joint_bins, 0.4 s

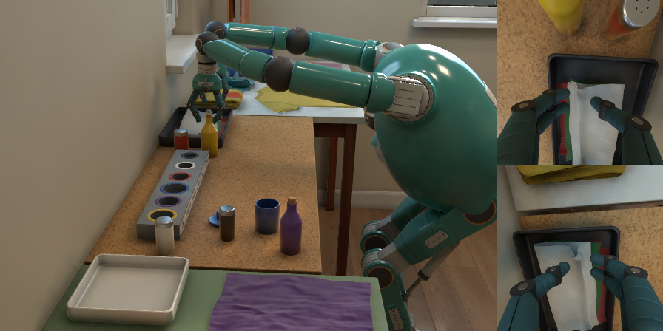R joints 124 43 -72 49 90 -95 -150, 695 -154 78, 8 0 -100, -99 -7 -8, 30, tips 0 -24 146, 12 23 147, -12 23 147. L joints 128 33 -74 46 -87 96 46, 669 53 78, 4 0 -100, 100 8 4, 30, tips 0 24 145, 12 -23 146, -12 -23 146. Torso joints 317. Base. Camera 259 1877 663, 14 -92 -37, -99 -15 0

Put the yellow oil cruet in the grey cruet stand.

132 145 135 165 132 117 159 61 128 128 128 128 128 128 128 128 128 134 141 132 157 133 137 146 61 128 128 128 128 128 128 128 128 128 128 128 128 128
